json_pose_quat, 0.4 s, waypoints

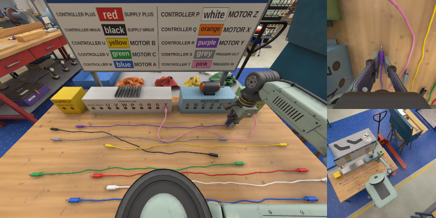R 569 -345 25, 0 -3 -100, -100 -2 0, 12. Base. Head 0 46. Camera 237 0 478, 69 0 -72, 0 -100 0
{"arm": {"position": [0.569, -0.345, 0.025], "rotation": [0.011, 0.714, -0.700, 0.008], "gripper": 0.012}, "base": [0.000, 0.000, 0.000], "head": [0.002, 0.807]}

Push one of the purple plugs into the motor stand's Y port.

{"arm": {"position": [0.572, -0.331, 0.075], "rotation": [0.009, 0.831, -0.556, 0.013], "gripper": 0.000}, "head": [0.005, 0.805]}
